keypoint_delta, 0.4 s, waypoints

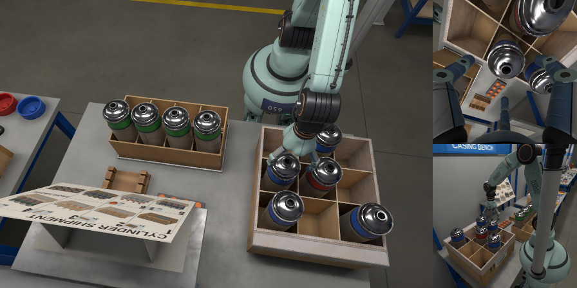R 222 725 348, 0 100 0, -12 0 -99, 114, tips 0 -65 147, 56 32 147, -57 32 147. Base. Camera 1083, 0 88 47, 100 0 0

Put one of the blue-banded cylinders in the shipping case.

R502589497499500503497499494t500500500i501501500m499500500 B500500500
